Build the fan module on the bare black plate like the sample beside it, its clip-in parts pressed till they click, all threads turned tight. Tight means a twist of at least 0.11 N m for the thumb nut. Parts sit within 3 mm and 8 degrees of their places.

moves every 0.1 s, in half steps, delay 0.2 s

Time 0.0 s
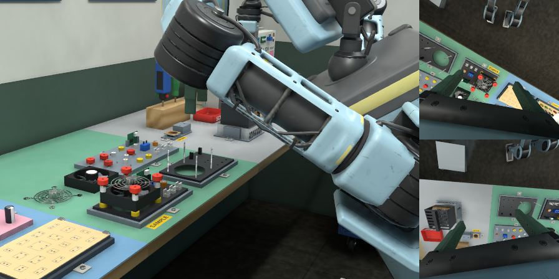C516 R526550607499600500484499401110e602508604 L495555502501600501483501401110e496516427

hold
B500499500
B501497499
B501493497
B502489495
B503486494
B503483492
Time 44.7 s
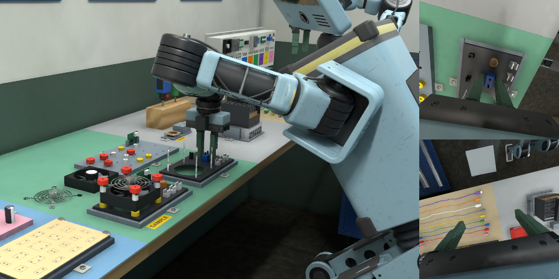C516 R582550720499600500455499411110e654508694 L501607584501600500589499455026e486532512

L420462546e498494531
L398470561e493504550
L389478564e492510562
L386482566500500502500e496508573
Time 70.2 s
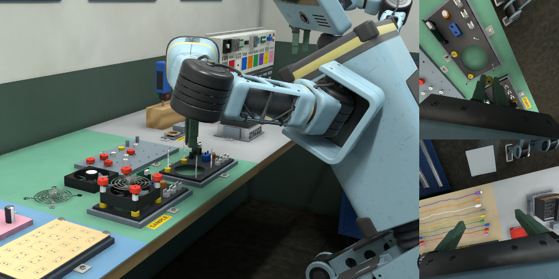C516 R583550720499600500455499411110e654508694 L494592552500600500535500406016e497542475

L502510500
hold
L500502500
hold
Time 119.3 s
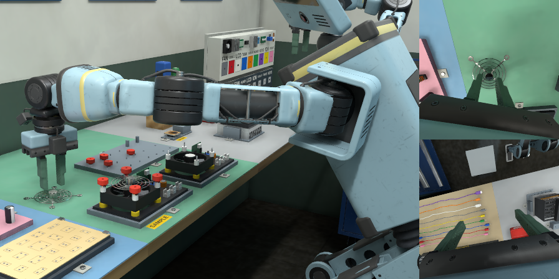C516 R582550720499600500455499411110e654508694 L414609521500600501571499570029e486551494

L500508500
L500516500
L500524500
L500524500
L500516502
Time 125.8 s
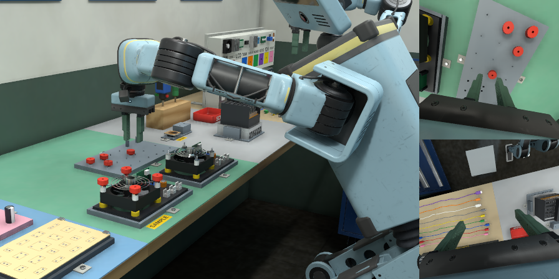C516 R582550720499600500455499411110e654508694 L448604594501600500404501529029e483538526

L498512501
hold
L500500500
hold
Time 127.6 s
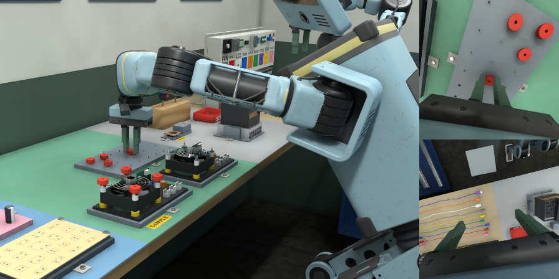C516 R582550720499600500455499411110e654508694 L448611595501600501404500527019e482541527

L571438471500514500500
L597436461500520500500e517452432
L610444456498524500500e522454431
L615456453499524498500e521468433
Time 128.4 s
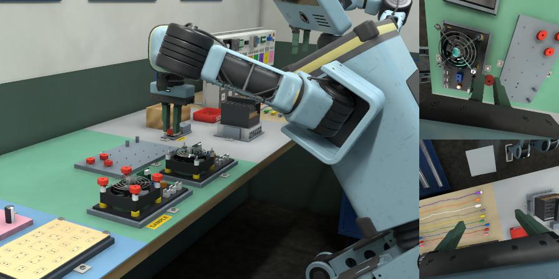C516 R582550720499600500455499411110e654508694 L482591581500600501413499549019e489528504

L509516496
L502510499
hold
L500502500
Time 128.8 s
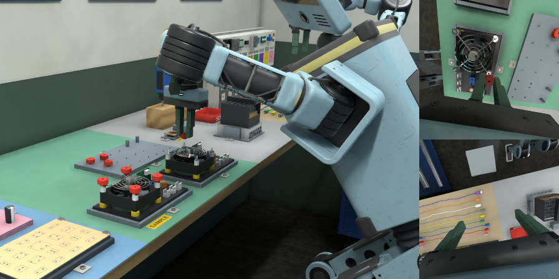C516 R582550720499600500455499411110e654508694 L486594579501600501414500551019e488529503

hold
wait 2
L500502500
L500506500
L500510500
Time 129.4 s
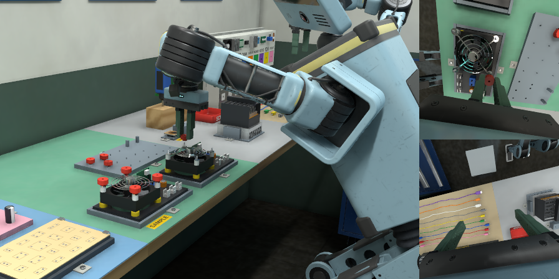C516 R582550720499600500455499411110e654508694 L486594579501600501414500551019e488529503

L500512500500494500500
L500514500500472500500
L500516500500452500500
L500510500500464500500
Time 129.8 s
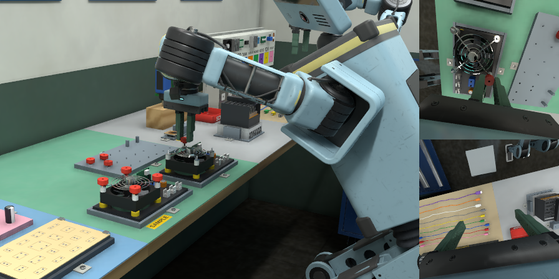C516 R582550720499600500455499411110e654508694 L486597579501600501410500543019e488530503

hold
hold
L500506500498546500506e500500502
L500506500498596500500
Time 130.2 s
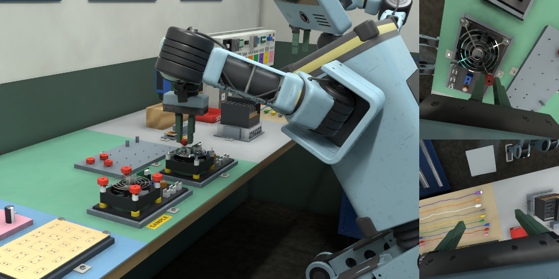C516 R582550720499600500455499411110e654508694 L486598579500600501405500530019e488530503

L500506500498618500500
L500506500499622498500
L500506500499624498500e496512501
L500506500498624500500
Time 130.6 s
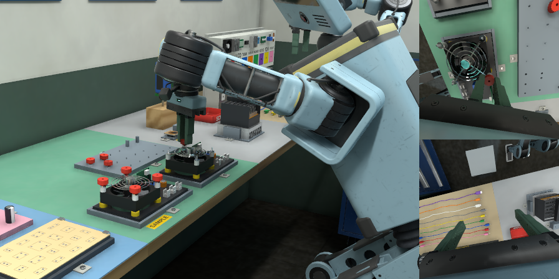C516 R582550720499600500455499411110e654508694 L486598579501600500452500588020e487533503

L500506500498624500500
L500506500499624498500
L500506502499624498500e495514503
L501506502498622500500
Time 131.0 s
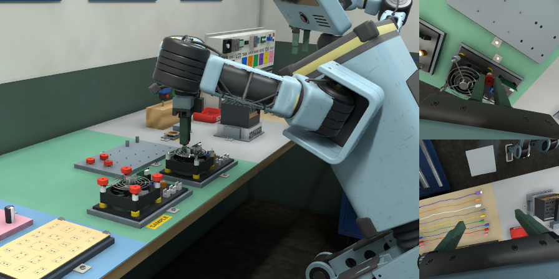C516 R582550720499600500455499411110e654509694 L486598579500600499539501592020e486536503

L501506502500622500500
L501506502500624498500e498510500
L501506502499624498500
L501506502499624498500
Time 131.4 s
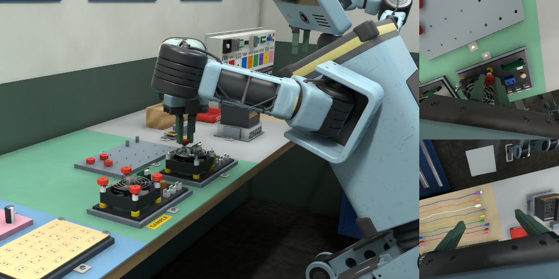C516 R582550719499600500455499411110e654509694 L486598579499600499596501528020e486538503

L501506502499624498500
L503506503500624498500e498510500
L503506503500622498500
L503506503499620498500
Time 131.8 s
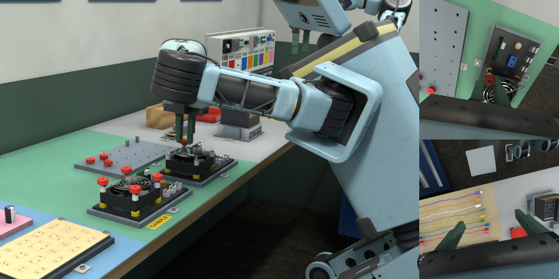C516 R582550719499600500455499411110e654508694 L486598579498600500582501442020e485540503

L504506501499618498500
L504506501499618498500e499510498
L504506501499618498500
L504504501499618498500
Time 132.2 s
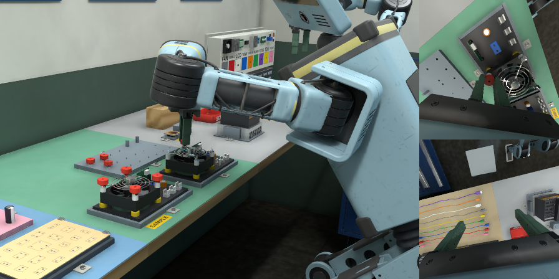C516 R582550720499600500455499411110e654508694 L486598579498600501509501400020e485543502

L504504501499618498500e498510500
L504506501499618498500
L504506501499618498500
L504504501498618500500e499508506
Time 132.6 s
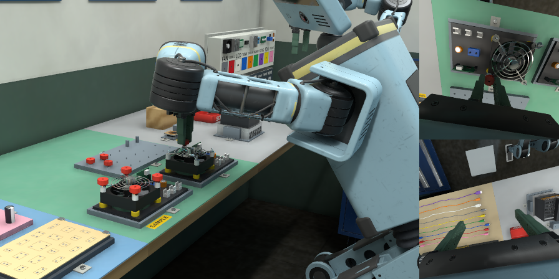C516 R582550720499600500455500411110e654508694 L486598579499600502431501427020e484545502

L502504500498592500500
L502504500498548500500
hold
hold
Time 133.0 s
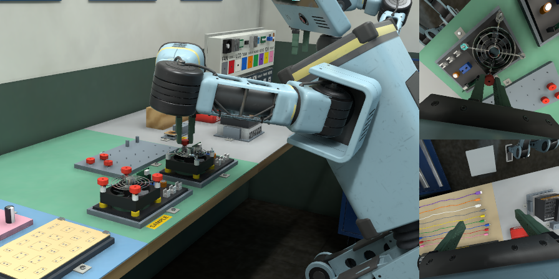C516 R582550720499600500455499411110e654509694 L486598579500600501402500481020e484546502

hold
L502506500499452498510
L502506500499402498500e501490504
L500502500500380500500
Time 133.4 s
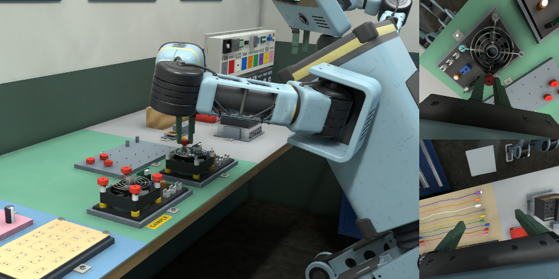C516 R582550720499600500455499411110e654509694 L486598579501600501405501469029e484546502

L500498500500378500500
L500500498500378500500
L498500500500380500500e502488500
L498500500500380500500
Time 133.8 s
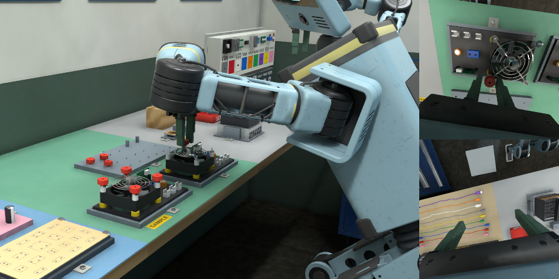C516 R582550720499600500455499411110e654509694 L486599579500600501464501407030e484545502

L500500500500378500500e502488500
L500502500500378498500
L500500500502380500500e503490497
L500500500500380500500
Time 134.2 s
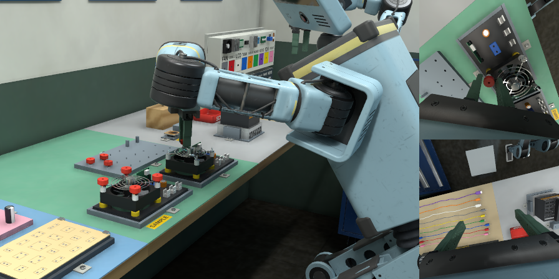C516 R582550720499600500455499411110e654508694 L486599579501600501550500414030e485542502

L500500500500378500500e502488499
L500500500500378500500
L500500500500378500500e503484503
L500500500500378500500
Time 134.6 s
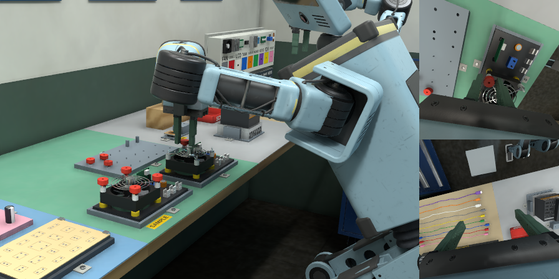C516 R582550720499600500455499411110e654508694 L486599579500600501599500485030e485540502

L500498500502380500500
L500500500500380500500e503484503
L500500500500378500500
L500500500500378500500
